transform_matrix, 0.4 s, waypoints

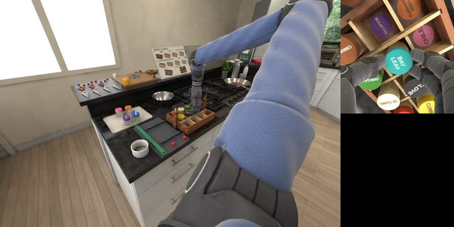R 382 -889 72, 0 0 -100, -58 81 1, 39, tips 0 -31 176, 15 31 178, -15 30 178. Base. Head -59 31. Camera 98 -87 543, 44 -73 -52, -86 -52 0
matrix: -0.815 -0.580 -0.003 0.382 -0.580 0.814 0.005 -0.889 -0.001 0.005 -1.000 0.072; gripper: 0.039; thumb: 0.000 -0.031 0.176; index: 0.015 0.031 0.178; middle: -0.015 0.030 0.178
base: 0.000 0.000 0.000
head: -1.027 0.544

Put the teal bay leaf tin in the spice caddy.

matrix: -0.814 -0.580 0.012 0.382 -0.580 0.814 0.000 -0.889 -0.009 -0.007 -1.000 0.073; gripper: 0.044; thumb: 0.000 -0.034 0.176; index: 0.015 0.034 0.178; middle: -0.015 0.034 0.178
base: 0.000 0.001 0.000
